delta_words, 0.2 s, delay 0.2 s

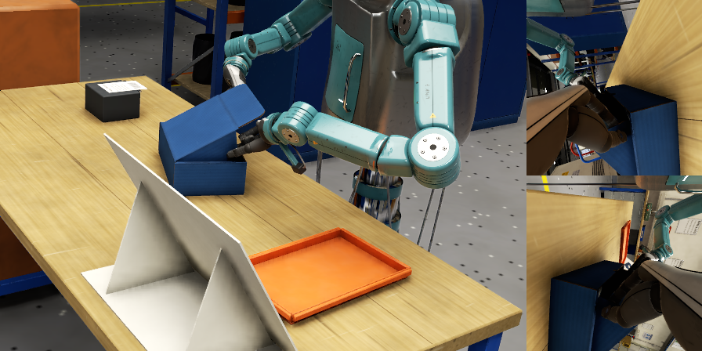R -58 664 1863, -62 61 -49, 60 -4 -80, 0, tips 16 40 124, 16 54 125, 6 45 64. L -5 664 1641, -78 61 15, -15 4 -99, 0, tips 16 -40 124, 16 -54 125, 6 -45 64. Base. Camera 765, 4 40 92, 100 -9 0

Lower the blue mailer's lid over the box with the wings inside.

R near 1 tipaway 0 open 1t498505499i501493498m500500499 L down 1 tipaway 0 open 1t500504500i499496500m500500500 B500500500
